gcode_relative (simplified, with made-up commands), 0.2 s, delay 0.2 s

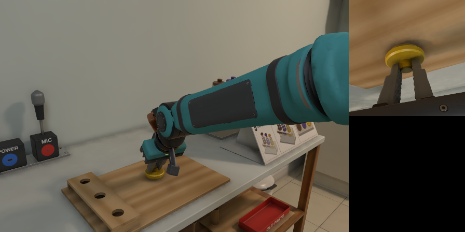R 550 -248 864, 51 -26 -82, 45 89 0, 17. Camera 114 316 1249, 52 -79 -31, -83 -56 2

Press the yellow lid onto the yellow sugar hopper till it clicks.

G91 G1 X0.2 Y-31.3 Z29.1 A-0.3 B-0.3 C-1.5 S0.0
